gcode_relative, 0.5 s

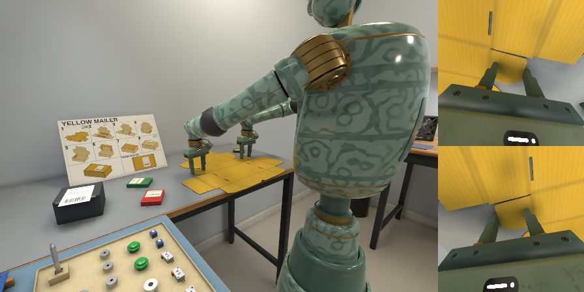R 498 -175 19, 1 5 -100, 18 98 5, 51. L 557 148 20, -1 -6 -100, 19 98 -6, 51. Base. Camera -108 780 374, 62 -74 -25, -77 -64 -1

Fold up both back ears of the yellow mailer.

T1 G91 G1 X2.2 Y10.8 Z30.8 A4.9 B-0.9 C-0.2 S50.0
T2 G91 G1 X-2.1 Y-10.6 Z31.2 A-5.0 B1.4 C0.0 S50.0
